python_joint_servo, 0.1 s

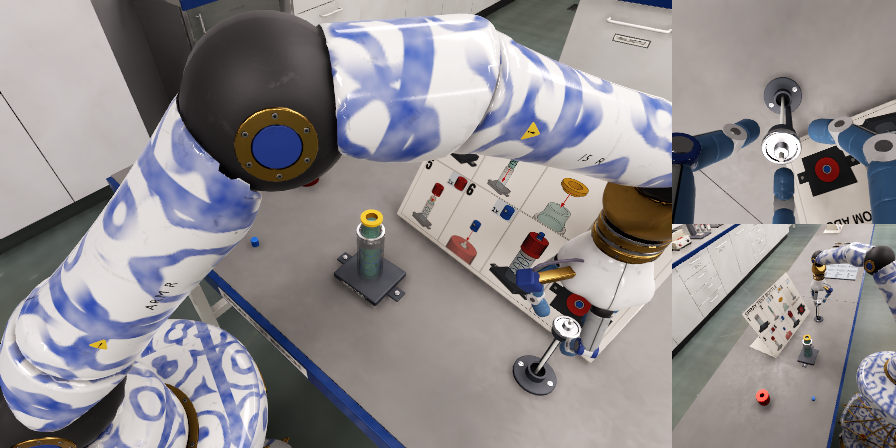R joints 15 38 -4 74 3 68 -61, 585 -164 142, 0 0 -100, 74 67 0, 45, tips 0 -31 147, 26 15 147, -26 15 147. Torso joints 498. Base. Camera 223 -264 593, 32 63 -71, 87 -49 -4
arm.servo_j([0.256, 0.662, -0.075, 1.294, 0.049, 1.186, -1.073])
arm.gripper.move(0.045)
arm.move_thumb(0.000, -0.031, 0.147)
arm.move_index(0.026, 0.015, 0.147)
arm.move_middle(-0.026, 0.015, 0.147)
torso.move(0.498)
base.move(0.000, 0.000, 0.000)

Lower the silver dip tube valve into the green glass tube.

arm.servo_j([0.259, 0.660, -0.076, 1.298, 0.049, 1.183, -1.076])
arm.gripper.move(0.037)
arm.move_thumb(0.000, -0.028, 0.146)
arm.move_index(0.023, 0.013, 0.146)
arm.move_middle(-0.023, 0.013, 0.146)
